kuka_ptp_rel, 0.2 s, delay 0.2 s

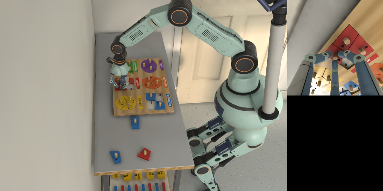R joints 14 40 84 4 45 152, 537 -141 790, 2 1 -100, -98 -18 -2, 20, tips 0 -18 147, 15 9 146, -17 9 146. Torso joints 198. Base. Camera 549 1224 1952, -7 -74 -67, -100 9 1

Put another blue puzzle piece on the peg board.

PTP_REL {A1 -0.48, A2 -1.39, A3 0.04, A4 -0.17, A5 1.28, A6 -2.84}
GRIP(29.0)
